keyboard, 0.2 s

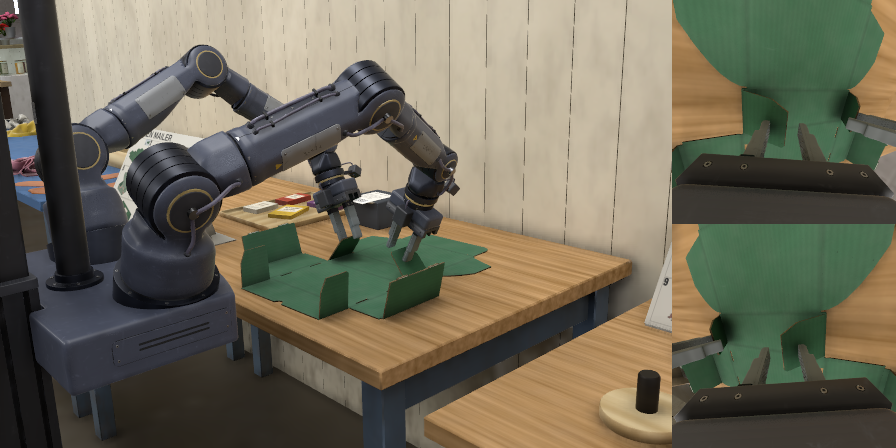R 116 467 1475, -29 90 32, 61 43 -67, 40. L 12 468 1590, 28 90 -32, 61 -43 -66, 40. Base. Camera 531, -1 27 96, 100 4 0

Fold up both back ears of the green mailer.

R> a6 f13 w6 i6 j5 L> d4 f12 s6 k5 l5
